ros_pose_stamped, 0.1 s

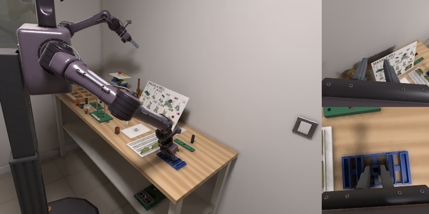R 594 -294 25, 41 11 -91, 26 -96 0, 22. L 619 365 526, 75 -23 -62, -30 -96 0, 37. Base. Camera 49 -1041 721, 47 79 -40, 88 -47 10
right_pose: {position: {x: 0.5941, y: -0.2942, z: 0.0248}, orientation: {x: -0.967, y: -0.130, z: -0.215, w: 0.029}}
right_gripper: {position: 0.0224}
left_pose: {position: {x: 0.6190, y: 0.3651, z: 0.5256}, orientation: {x: 0.890, y: -0.134, z: 0.431, w: 0.067}}
left_gripper: {position: 0.0369}
base: {forward: 0.0000, left: 0.0000, turn_left: 0.000}

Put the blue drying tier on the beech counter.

right_pose: {position: {x: 0.5936, y: -0.2937, z: 0.0230}, orientation: {x: -0.968, y: -0.130, z: -0.214, w: 0.029}}
right_gripper: {position: 0.0374}
left_pose: {position: {x: 0.6186, y: 0.3650, z: 0.5258}, orientation: {x: 0.889, y: -0.134, z: 0.432, w: 0.067}}
base: {forward: 0.0001, left: -0.0001, turn_left: 0.000}
